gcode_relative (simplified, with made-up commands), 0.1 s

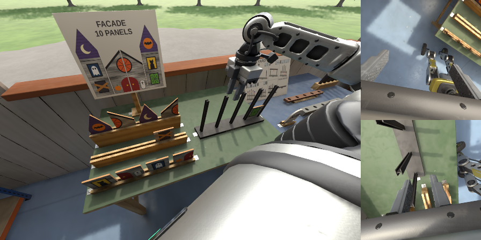R 297 -451 277, 0 -1 -100, -95 32 0, 33. L 401 331 559, 0 0 -100, 0 -100 0, 110. Base. Head -37 47. Camera 104 -48 553, 55 -41 -73, -60 -80 0

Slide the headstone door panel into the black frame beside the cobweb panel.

T1 G91 G1 X3.9 Y24.1 Z-0.1
